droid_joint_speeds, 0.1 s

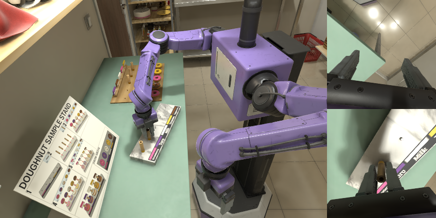R joints 98 7 74 81 -52 -92 -5, 487 51 61, 0 0 -100, -97 -25 0, 23. L joints 32 125 146 127 89 90 -173, 334 440 171, 0 0 -100, -34 94 0, 94. Torso joints 772. Base. Camera 472 741 780, -7 -76 -65, -98 18 -10

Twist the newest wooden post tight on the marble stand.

[-0.21, 0.02, 0.26, -0.03, -0.14, -0.27, -1.99, 0.75, 0.00, 0.00, 0.00, 0.00, 0.00, 0.00, 0.00, 0.00, 0.000, 0.000, 0.000, 0.00]
